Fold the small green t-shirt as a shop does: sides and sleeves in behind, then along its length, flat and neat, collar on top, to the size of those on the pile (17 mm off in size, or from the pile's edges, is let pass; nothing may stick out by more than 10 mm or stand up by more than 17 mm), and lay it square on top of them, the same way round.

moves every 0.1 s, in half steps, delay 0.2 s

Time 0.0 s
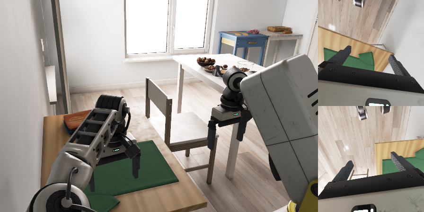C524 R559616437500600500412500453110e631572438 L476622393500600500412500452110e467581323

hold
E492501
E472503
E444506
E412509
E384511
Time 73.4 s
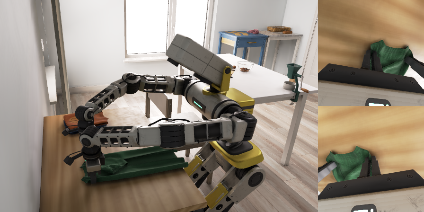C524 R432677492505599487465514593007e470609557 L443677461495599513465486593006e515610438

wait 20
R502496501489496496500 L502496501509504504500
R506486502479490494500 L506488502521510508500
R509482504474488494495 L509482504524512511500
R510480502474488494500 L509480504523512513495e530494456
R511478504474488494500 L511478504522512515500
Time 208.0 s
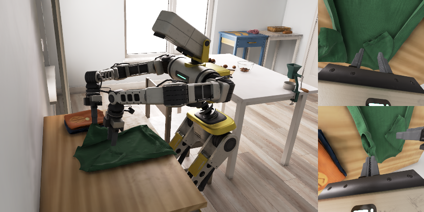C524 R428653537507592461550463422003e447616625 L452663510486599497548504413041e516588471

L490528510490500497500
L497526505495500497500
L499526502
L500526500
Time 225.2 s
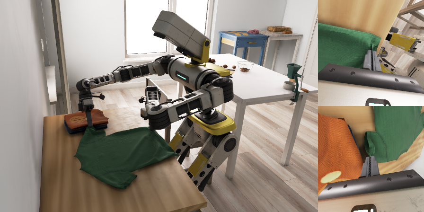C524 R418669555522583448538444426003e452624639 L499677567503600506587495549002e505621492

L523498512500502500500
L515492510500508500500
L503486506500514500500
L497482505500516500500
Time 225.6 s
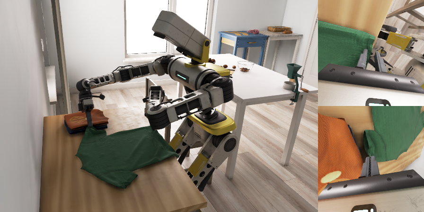C524 R418669555522583448538444426003e452624639 L503676570503600506588495546022e505621495

L495480504500520500503
L495478504501522498500
L495480504501524498500
L497486505500526500500
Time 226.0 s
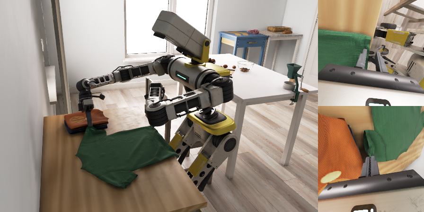C524 R418669555522583448538444426003e452624639 L503672571504600505594494533025e503618496

L494490506500530500500
L493494505501532498500
L493496505503532499503
L493498505502534501500
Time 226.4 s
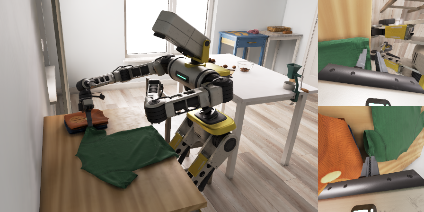C524 R418669555522583448538444426003e452624639 L501670572506600504599494511025e502616497

L491498504500536500500
L489498503500538500500
L487498502502538501503
L487498502502536501500
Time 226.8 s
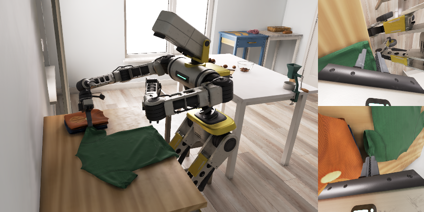C524 R418669555522583448538444426003e452624639 L499669573507600503598494483028e501614499

L486498501501536498500
L483500502501536498500
L483500502502536501500
L484500500502536501500
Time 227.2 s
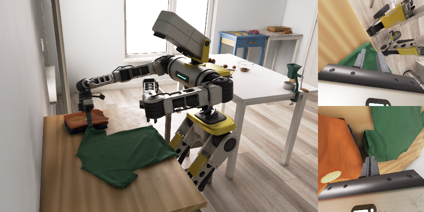C524 R418669555522583448538444426003e452624639 L496669573508600502590493457031e501613500

L483498498500534500503
L483498498500534500500
L482500499502532501500
L484500500502530501500
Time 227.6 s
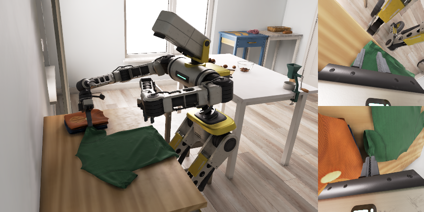C524 R418669555522583448538444426003e452624639 L492668573509600501575494434034e500611502

L485500499500528500500
L485500499500526500500
L486500497500524500503
L488500498500520500500
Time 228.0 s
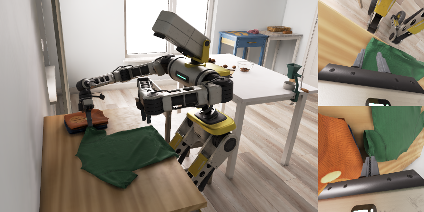C524 R418669555522583448538444426003e452624639 L489668573508600500559495419034e500610503

L488500498500516500500
L492500498500510500500
hold
hold
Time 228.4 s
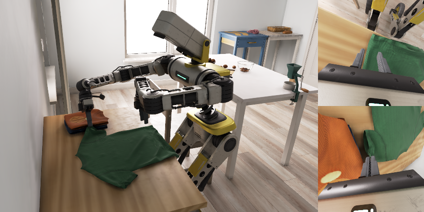C524 R418669555522583448538444426003e452624639 L486668572509600499549495413037e500610503

L502504501
L504508502
L505514503
L507520504499500502500
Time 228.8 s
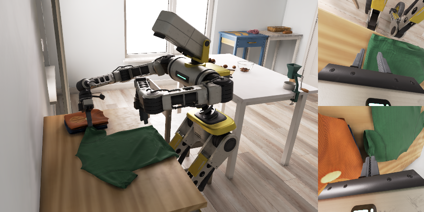C524 R418669555522583448538444426003e452624639 L487669573508600498548495413037e500610504

L506524506
L506526506497500501500
L507524504496500503500
L505522503
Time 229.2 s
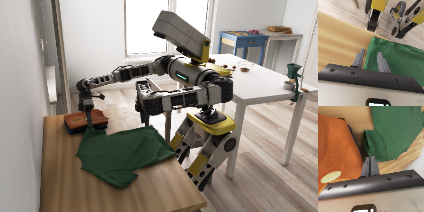C524 R418669555522583448538444426003e452624639 L488674574508600497548494413037e500612505

L505516503
L504510502498500499493
L504506497
L505502491500500500488
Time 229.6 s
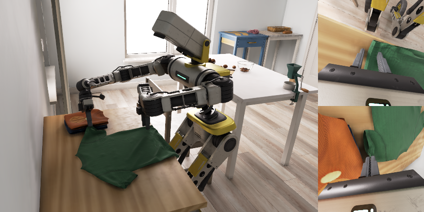C524 R418669555522583448538444426003e452624639 L489678574507600496548493413036e500614506

L506502489
L504502493500500500493
L504502493
L504502493500500500493
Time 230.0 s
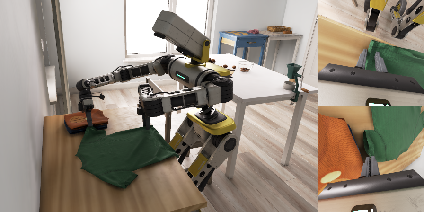C524 R418669555522583448538444426003e452624639 L490678573506600496548493413017e500614505

L504502493
L503502495500500500497
L503502495
L501502494
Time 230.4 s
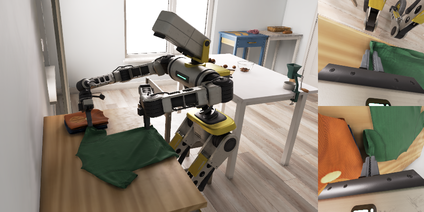C524 R418669555522583448538444426003e452624639 L491678571506600496548493413006e500614503

hold
L501502498
L501502498498500499495
hold
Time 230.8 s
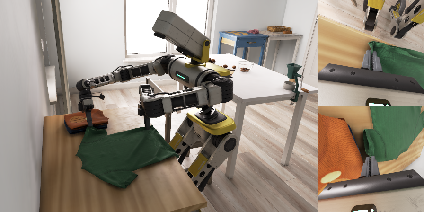C524 R418669555522583448538444426003e452624639 L491678571506600496549494413006e500614503

L500504500500500500500
hold
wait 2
R500492496502500501500 L501498498502500501500
R502482492503500504500 L501494498504500502500
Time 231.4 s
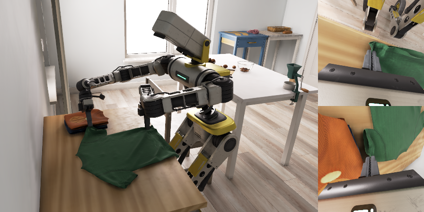C524 R418669555522583448538444426003e452624639 L491678571506600496549493413003e500614503

R506476489503500506500 L501490498505500503500
R506476489505500507500 L500488500507500504500
R505474487505500507500 L501486498507500504500
R506472485505500507500 L502486496507500504500
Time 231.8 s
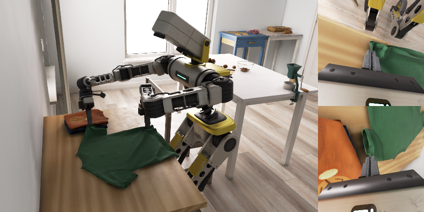C524 R419664553518585451540448425003e451622638 L491676570504600499549497413003e501613500

R509472484507500508500 L504486497507500504500
R509470482507500508500 L502486496509500505500
R509470480507500508500 L502484496511500506500
R510470478509500509500 L503484495509500505500
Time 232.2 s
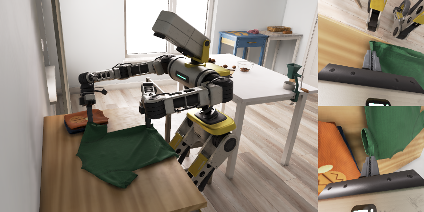C524 R421658550513588455543454422003e450619636 L492673570501600505549504413003e502612496

R511470476508500511500 L504486493509500505500
R512472477508500511500 L505486491511500506500
R514474474509502512500 L506486492511500506500
R513474471509502512500 L507488490511498506500
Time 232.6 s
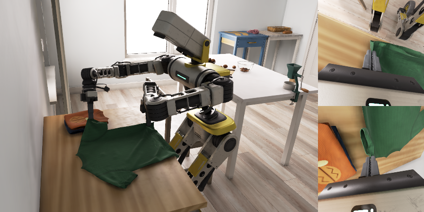C524 R423651545506592461546462420003e448616631 L493669568497599513548513413003e504612490

R514476469509500512500 L506490489512498507500
R517478468509500512500 L507490488512500507500
R518478467511500513500 L508492486512500507500
R517482464511500513500 L508492486512500507500
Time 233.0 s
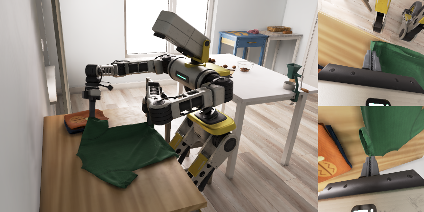C524 R426646538497594467549473417003e446612623 L494667566492597521548523415003e508612483

R518486462509500514500 L509494484512500507500
R520490463509500514500 L509496482511500506500
R520498463510500510500 L511500483511500506500
R520510463510502507500 L509502484511500506500
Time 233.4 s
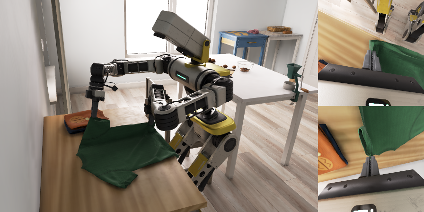C524 R431642530487596475551484415003e445608613 L496666562487595530547532418003e514614474

R520516463506502506500 L509506484511500506500
R521520466507502504500 L508506486509500505500
R521522466507502504500 L508506486509500505500
R519522465506502506500 L509506484509498505500
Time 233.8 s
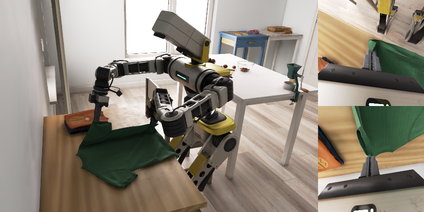C524 R435645522483597481550492414003e446607603 L498666559483591537545541421003e520616468

R518524467506502506500 L510506485511498506500
R518526467507502504500 L509508487509500505500
R520526467507502504500 L507508488509500505500
R520526467506502506500 L507508488509500505500
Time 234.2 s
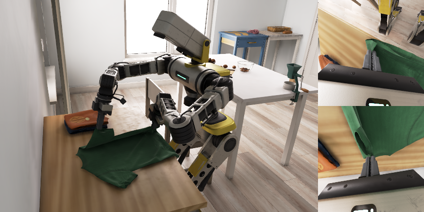C524 R439651514479597487549498413003e449608593 L500668556479588543544548424003e528619462

R517526468506502506500 L508508486509500505500
R516528470507502504500 L507508488509500505500
R516528470505502503500 L508508489509500505500
R516528470504502505500 L507508488507500504500
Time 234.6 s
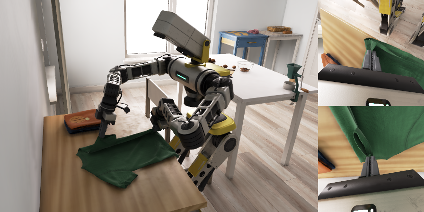C524 R443657507476597492547505412003e453609583 L501670553476584549542554428003e536621457

R515526472504502505500 L506510489507500504500
R516526475505502503500 L505508491507500504500
R516526475505500503500 L505508491507498504500
R513526475505500503500 L505508491507498504500
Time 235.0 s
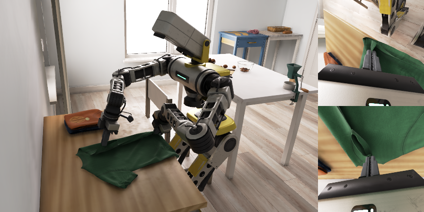C524 R447663501473596496546509412003e458611575 L503672551474580554541560431003e543622454

R512526477505502503500 L505508491507500504500
R511524479504502505500 L504508493505500503500
R510522481 L504506493505500503500
R509520482504500502500 L504506493505500503500
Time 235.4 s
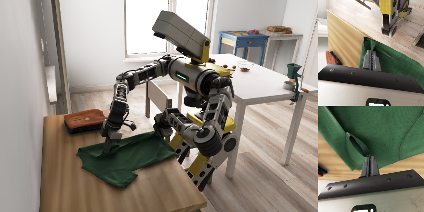C524 R449669496471596500545514412003e465612568 L504673549471577557540564434003e549623452

R509518484504500502500 L503506495504500502500
R508514489 L502506496504500502500
R503508495502502501500
R501502498 L501500498
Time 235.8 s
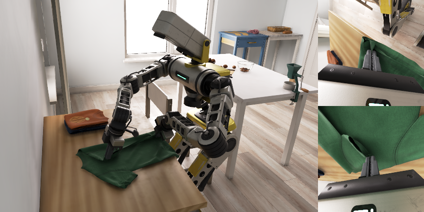C524 R451672492469595502544516412003e470614563 L504675547470574560538567436003e553624451

hold
L500500500
hold
hold
R501502498 L502500496
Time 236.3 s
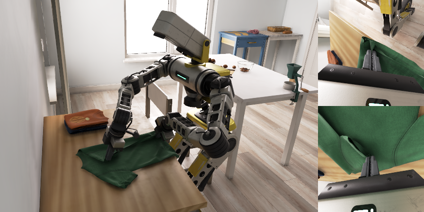C524 R452673492469595503544517412003e470614562 L505675547470574560538567436003e554624451

R502506496 L504500493
R504508493496498498500 L504496493
R506506489493498496510 L503494495500500500510
R506502489491498495508 L500494500
R506502489493498496515 L498494504500500500513
